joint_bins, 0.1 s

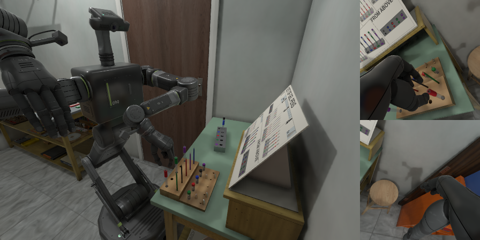R joints 109 79 -62 118 -90 98 -142, 370 -363 436, 0 0 -100, 100 0 0, 96, tips 15 -12 123, 21 106 124, 4 106 125, -13 107 122, -28 104 102. L joints 88 -3 -99 98 50 -105 121, 420 -86 157, 7 3 -100, -93 -36 -7, 13, tips 15 -28 124, 16 -67 126, 6 -44 74, -10 -40 66, -21 -39 59. Torso joints 297. Base. Camera 797 -464 589, -56 72 -42, 79 61 -2

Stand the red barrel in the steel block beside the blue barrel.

128 128 128 128 128 128 128 255 128 128 128 128 128 128 128 128 128 128 128 128 128 128 128 119 129 129 126 119 127 126 35 128 128 128 128 128 128 128 128 128 128 128 128 128 128 128 127 128 128 128
